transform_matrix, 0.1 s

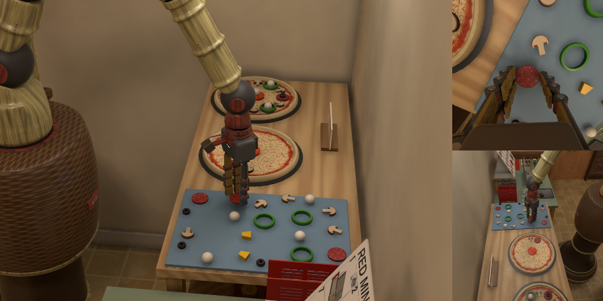R 567 84 54, 1 0 -100, 64 -77 1, 42. Base. Camera 827 -1168 1042, -19 81 -56, 97 22 0
matrix: 0.769 0.639 0.008 0.567 0.639 -0.769 0.000 0.084 0.006 0.005 -1.000 0.054; gripper: 0.042
base: 0.000 0.000 0.000

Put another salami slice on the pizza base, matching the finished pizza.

matrix: 0.769 0.640 0.006 0.576 0.640 -0.769 0.000 0.119 0.005 0.004 -1.000 0.082
